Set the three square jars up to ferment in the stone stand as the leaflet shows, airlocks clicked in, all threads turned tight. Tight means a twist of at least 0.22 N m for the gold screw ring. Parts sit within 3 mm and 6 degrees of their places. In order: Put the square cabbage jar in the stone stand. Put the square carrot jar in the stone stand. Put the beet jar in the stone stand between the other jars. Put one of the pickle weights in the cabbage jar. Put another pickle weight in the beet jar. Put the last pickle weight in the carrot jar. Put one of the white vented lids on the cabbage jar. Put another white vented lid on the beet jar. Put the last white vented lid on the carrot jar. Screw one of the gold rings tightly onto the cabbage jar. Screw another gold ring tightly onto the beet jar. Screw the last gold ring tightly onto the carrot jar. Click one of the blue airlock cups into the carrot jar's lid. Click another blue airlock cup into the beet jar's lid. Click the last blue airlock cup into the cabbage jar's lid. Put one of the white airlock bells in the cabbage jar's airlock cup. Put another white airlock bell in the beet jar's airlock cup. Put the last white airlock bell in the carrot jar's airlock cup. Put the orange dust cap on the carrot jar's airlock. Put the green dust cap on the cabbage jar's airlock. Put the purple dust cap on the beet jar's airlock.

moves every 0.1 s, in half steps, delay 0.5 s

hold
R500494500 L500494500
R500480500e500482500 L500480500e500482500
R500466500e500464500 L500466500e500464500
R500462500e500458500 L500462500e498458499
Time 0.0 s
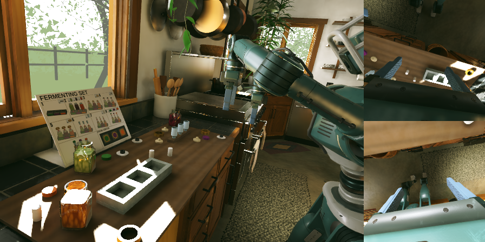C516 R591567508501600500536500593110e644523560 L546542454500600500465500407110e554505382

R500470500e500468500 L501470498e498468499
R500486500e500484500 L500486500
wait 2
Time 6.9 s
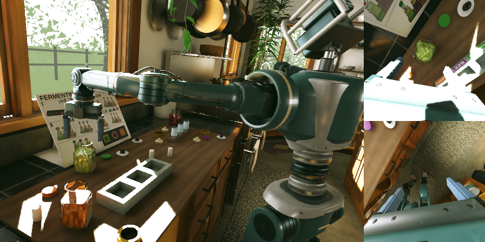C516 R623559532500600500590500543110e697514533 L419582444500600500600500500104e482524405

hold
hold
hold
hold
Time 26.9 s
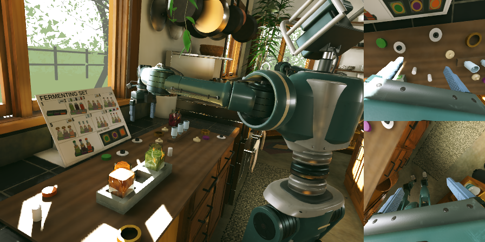C516 R623559532500600500590500543110e697515533 L460579515501600501564499577104e487523445

hold
hold
hold
hold
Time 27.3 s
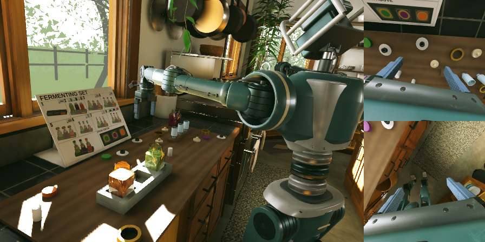C516 R623559532500600500590500543110e697515533 L460581527500600501556499583104e495525460

B502497500
B506493500
B510488500
B513484500
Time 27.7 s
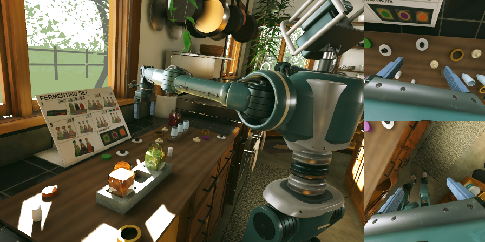C516 R623559532500600500590500543110e697515533 L460581527500600501556499583104e495525460

B516480499
B519477499
B522473500
B525470500
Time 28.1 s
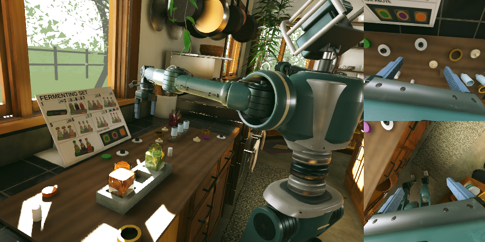C516 R624559535500600500590500543110e699515536 L461581529500600501556499583104e496525463

B527468499
B528466499
B529464499
B531463500
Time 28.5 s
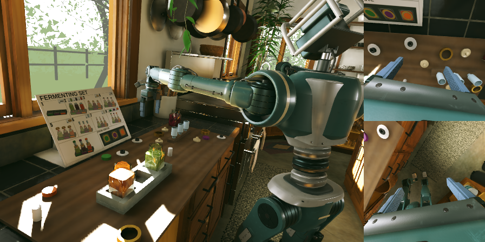C516 R630559547500600500590500543110e704515547 L467581541500600501556499583104e502525474

B532462500
B531462499
B531462499
B530463499
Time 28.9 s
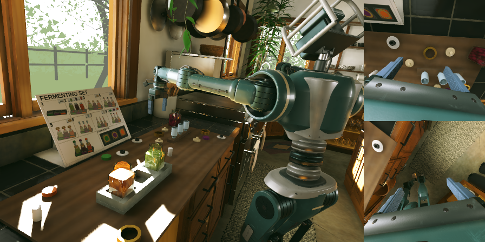C516 R639559564500600500591500542110e713515565 L475581559500600501557499582104e510525492

B529465499
B527467499
B525469500
B523472500
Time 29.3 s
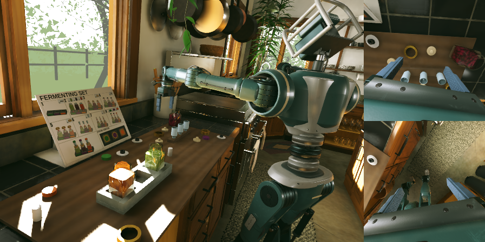C516 R648559583500600500591500542110e722515584 L485581579500600501557499582104e519525511

B521476500
B518479499
B514483499
B510487500
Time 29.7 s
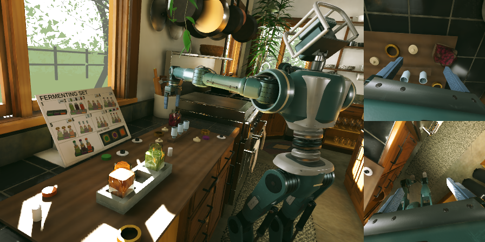C516 R657559601500600500591500542110e731515601 L493581596500600501557499582104e528525529

B507491500
B504495500
hold
hold
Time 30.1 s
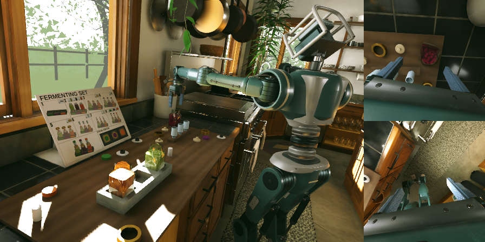C516 R662559612500600499591500542110e736515612 L499581608500600501557499582104e533525540

hold
hold
hold
hold
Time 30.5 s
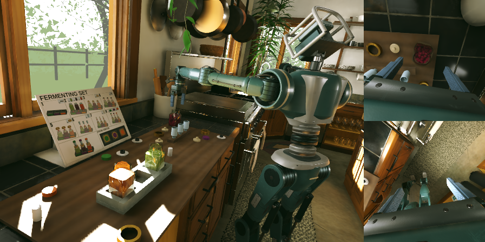C516 R663559615500600499591500542110e737515614 L500581610500600501557499582104e534525543

hold
hold
L497520497498504499500
L494542498497508500500
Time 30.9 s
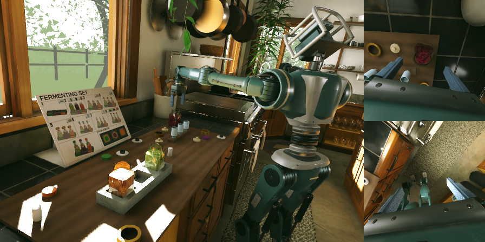C516 R663559614500600500591500542110e737515614 L500581610500600501557499582104e534525543

L493554496
L491556498
L494558498
L500556500
L500544500
L500532500
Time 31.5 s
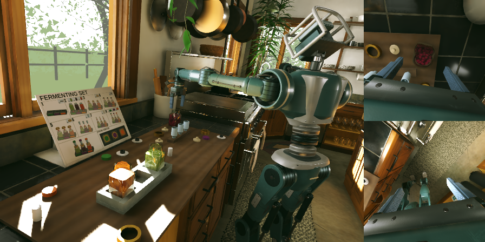C516 R663559614500600500591500542110e737515614 L499587610500600500560500580104e535528544

L500516500
hold
L500500500
L500500500500500500460
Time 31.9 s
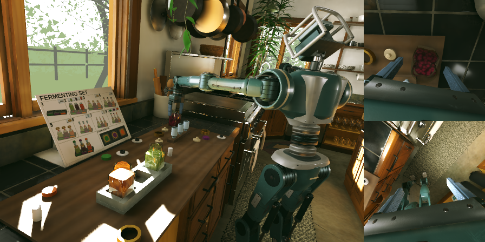C516 R663559614500600500591500542110e737515614 L499599609500600500560500580104e537534546

L500500500500500500460
L500500500500500500460
L500500500500500500465
hold
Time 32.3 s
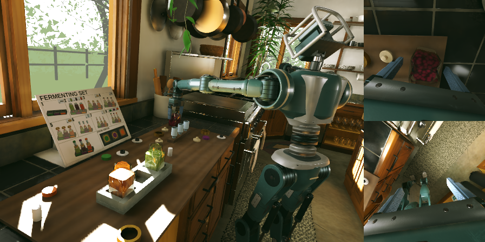C516 R663559614500600500591500542110e737515614 L498602609500600500560500580104e537535546

hold
hold
hold
L497488495
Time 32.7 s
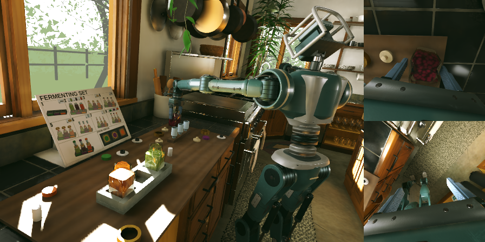C516 R663559614500600500591500542110e737515614 L498602609500600500560500580073e537535546

L492466485500498500500
L483446462500492500500
L472440431500486500500
L463450408501480498500
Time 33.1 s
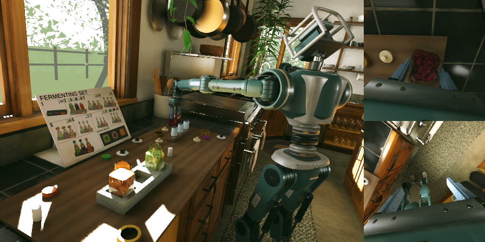C516 R663559614500600500591500542110e737515614 L498602609500600500560500580066e537535546

L460462399501476498500
L464470398500474500500
L467472397500472500500
L468474396500470500500
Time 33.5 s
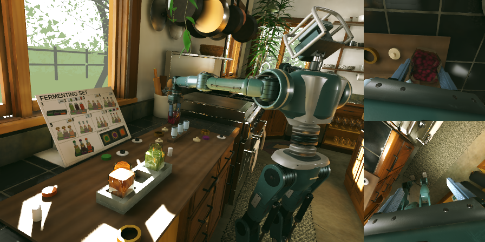C516 R663559615500600499591500542110e737515614 L495593601499600500555501583066e530530535

L468474396500470500500
L470474394498470499500
L470474394500470497500
L471474396500468500500
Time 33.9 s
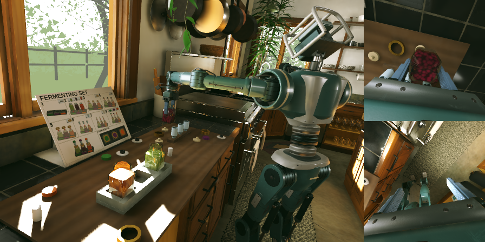C516 R663559614500600499591500542110e737515614 L487587579499600500538500592066e522526513

L477476395500466500500
L478474394500466500500
L478474394500466500500
L481476394500464500500
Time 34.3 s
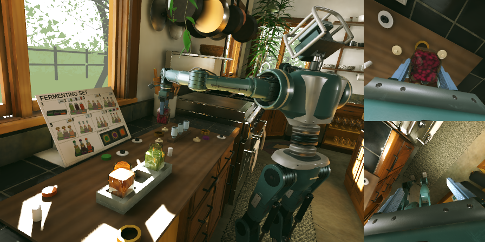C516 R663559614500600499591500542110e737515614 L480582556500600500516500599066e520526493

L482476395500464500500
L484474393500466500500
L486474393500466500500
L489474393498466499500e529512451
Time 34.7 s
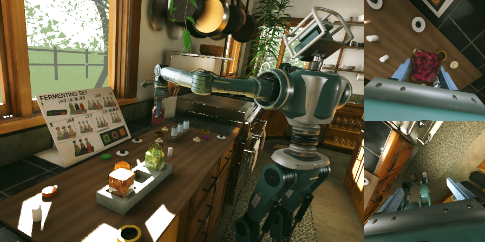C516 R663559614500600500591500542110e737515614 L475577533500600500490500600066e524526476

L491474392498464499500e528514455
L491476392500466500500e527516460
L492476393500468500500
L496476391500468500500
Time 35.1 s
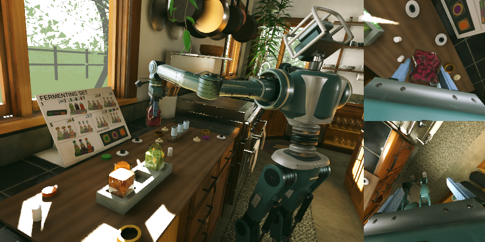C516 R663559614500600500591500542110e737515614 L472572510500600500465499594066e529527462

L501476392500468500500e526492464
L502476393500470500500e526476464
Re500500500 L502476393498470499500e526464470
L501478392499470502500e525462474
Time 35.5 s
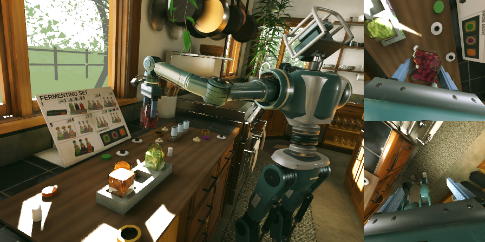C516 R663559614500600500591500542110e737515614 L470567486500600500442500581066e535530453

L502478391499472502500e520470480
L506490392500474500500e519486484
L508514396500478500500e513498488
L508546412497482500500
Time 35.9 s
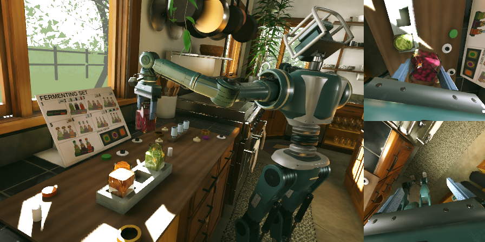C516 R663559614500600500591500542110e737515614 L471563462501600501424500566066e541526446

L507572434497486500500
L505586457500492500500
L504586474500496500500
L502574489
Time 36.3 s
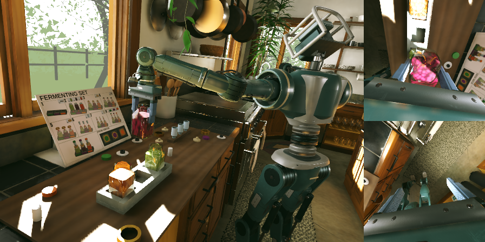C516 R663559614500600500591500542110e737515614 L472562439500600501413500550066e545523442

L500554497e500528503
L500532500e500522503
L502512501e500506500
hold
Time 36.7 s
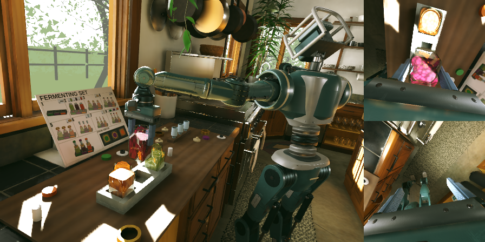C516 R663559614500600500591500542110e737515614 L473580428500600500410500543066e546528441

hold
hold
hold
hold
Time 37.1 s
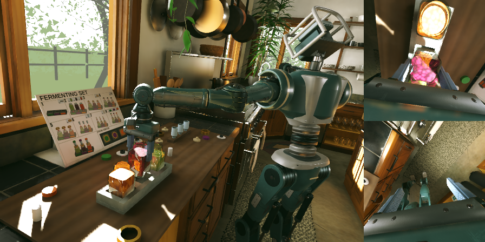C516 R663559614501600500591500542110e737515614 L473590428500600500410500543066e546532441

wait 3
L504500501
L506502502
L507504501
L504506501
L502506501
L500506503
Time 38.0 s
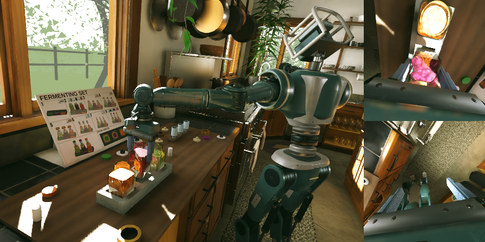C516 R663559614500600500591500542110e737515614 L473589428500600500410500543066e547532440

L500508500
L500508500
L502508501
L500512503
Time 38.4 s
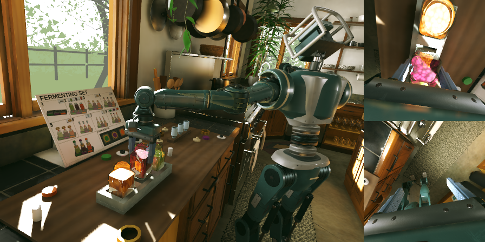C516 R663559614500600500591500542110e737515614 L474591428500600500410500543066e548533440

L502516501
L500518503
L500510503
L503506503
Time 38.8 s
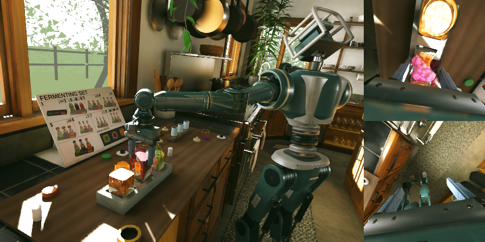C516 R663559614500600500591500542110e737515614 L474593428500600500410500543066e547533440

L503506503
L502508501
L500506503
hold
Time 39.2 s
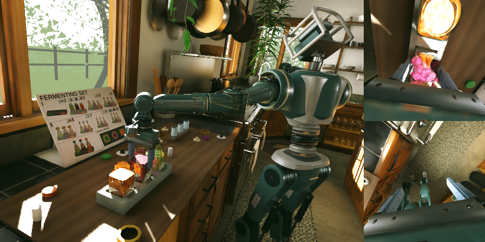C516 R663559614501600500591500542110e737515614 L474597428500600500410500543066e547534440

hold
L500496500500500500500
hold
hold
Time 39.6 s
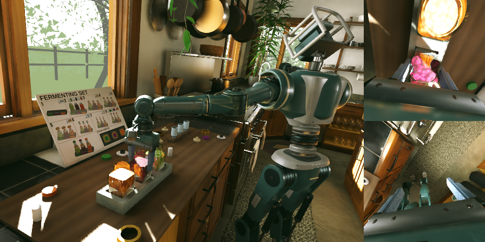C516 R663559614500600500591500542110e737515614 L474599428500600500410500543066e547535441

hold
L502496501500500500512
L502500501
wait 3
L500480500502498501500
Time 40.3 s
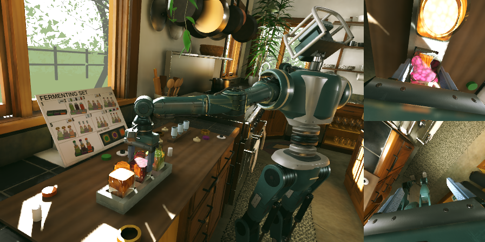C516 R663559614500600500591500542110e737515614 L474599428500600500410500543066e547535441

L502448501
L502418510
L503400524500502500500
L504416556500504500500e509474492
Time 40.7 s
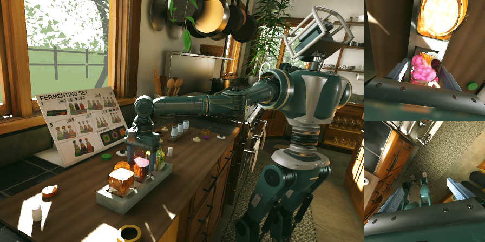C516 R663559614500600500591500542110e737515614 L474599428500600500410500543078e547535441

L508452594501508498500e507494495
L509488618501510498500e499506502
L509510627500512500460
L509518627500512500460
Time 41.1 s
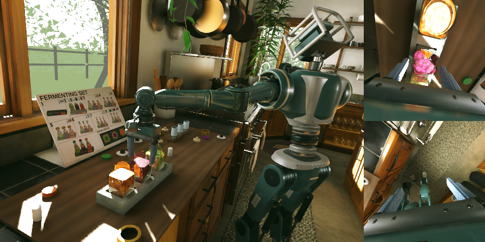C516 R663559614500600500591500542110e737515614 L474586429499600500410499543078e549529439

L511522625501512498460
L511522625501514498467e471506528
L512522627501514498500e466508534
L511522625502514501500e460502540
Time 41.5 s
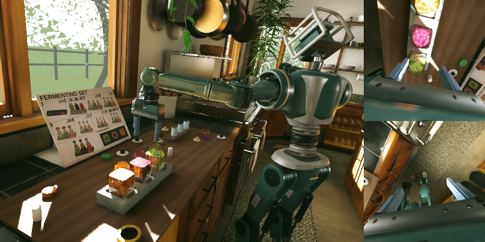C516 R663559614500600500591500542110e737515614 L475577450499600500412499548078e549528438

L511522625502516501500e461500545
L511522625501516498500
L511520625501514498500
L510522623500514500500
